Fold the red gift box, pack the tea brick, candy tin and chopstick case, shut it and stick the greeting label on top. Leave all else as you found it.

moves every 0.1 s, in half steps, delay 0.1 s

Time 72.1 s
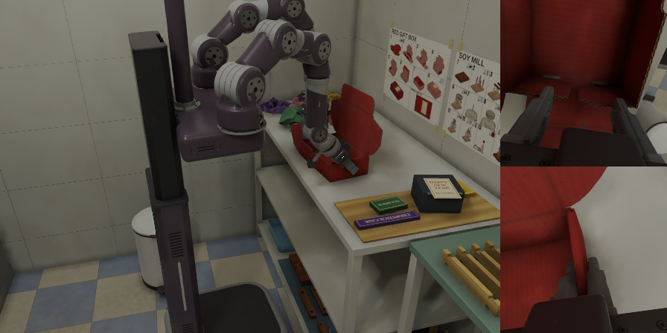C528 R583682586563575522532500405013e541570568 L556672638503600491405500470072e529551634

hold
R504512501
R504516499
R504522499
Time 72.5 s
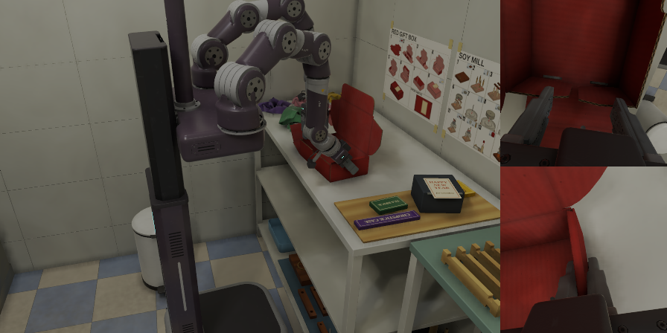C528 R583682586563575522533500405013e541571568 L556672638503600491405500470072e529551634

R504526499
R504530499
R504532499
hold
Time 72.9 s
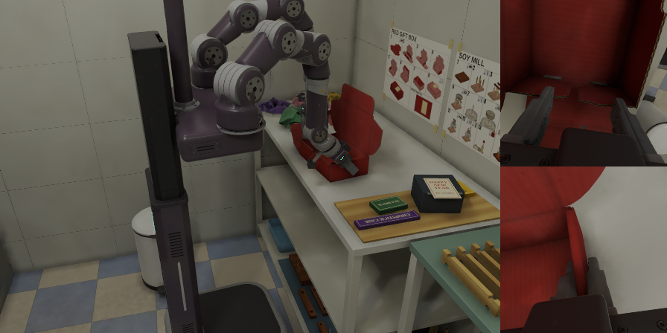C528 R583683586562575521532500405013e541571568 L556672638504599491405501470072e529551634

R504528499501500496510
R504528499501500496505
hold
R506522499
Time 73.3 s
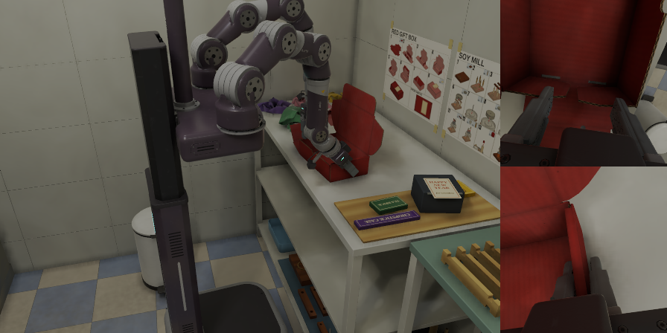C528 R582684586561576521532500405018e541572568 L556672638503599490405500470072e529551634

hold
hold
R506518499 L498510498500500500493
R506510499 L502476500498494500500
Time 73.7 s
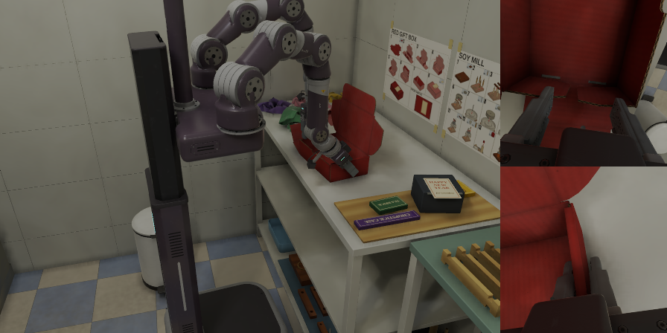C528 R582684586561577521532500405018e542571568 L556672638503599490405500469072e529551634

R506500499 L505438507498482502500
R506498499 L495420520495454505500
L475430531488426512493
L471458550486414514500
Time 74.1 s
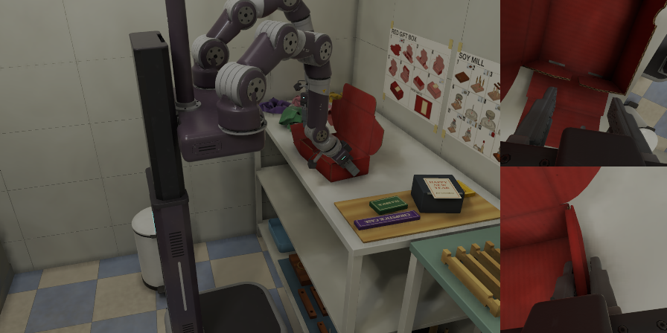C528 R583683586562576521532500405018e541571568 L555660641503599487415496447058e525543635

L474484569486412516493
L481500578486410516500
L484506583486412514493
L484508583488412514500
